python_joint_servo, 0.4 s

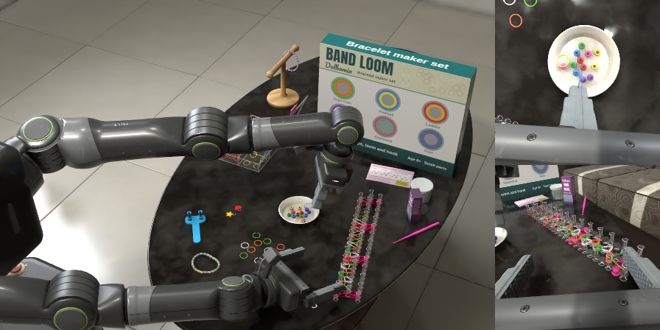R joints 81 -21 13 72 -31 110, 710 308 36, 42 87 -26, 90 -44 1, 110. L joints 84 42 6 20 -112 6, 628 488 40, -20 -17 -96, -52 85 -4, 0. Torso joints 184. Camera 1094 -612 1123, -39 67 -63, 88 48 -3
right.servo_j([1.422, -0.372, 0.221, 1.256, -0.540, 1.913])
right.gripper.move(0.110)
left.servo_j([1.468, 0.727, 0.110, 0.342, -1.960, 0.100])
left.gripper.move(0.000)
torso.move(0.184)

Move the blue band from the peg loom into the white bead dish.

right.servo_j([1.421, -0.372, 0.226, 1.248, -0.543, 1.927])
left.servo_j([1.432, 0.728, 0.161, 0.361, -2.006, 0.110])
torso.move(0.183)
